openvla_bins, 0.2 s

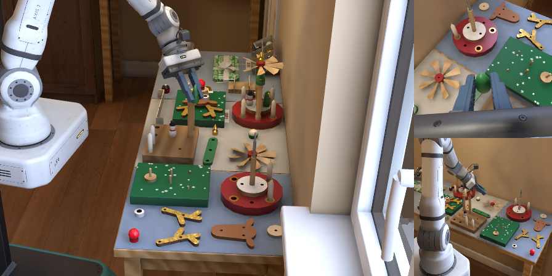R -33 -113 1855, 39 91 -14, -82 27 -50, 20. Camera 1052, 2 -86 -51

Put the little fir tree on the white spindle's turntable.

148 140 99 138 126 129 32
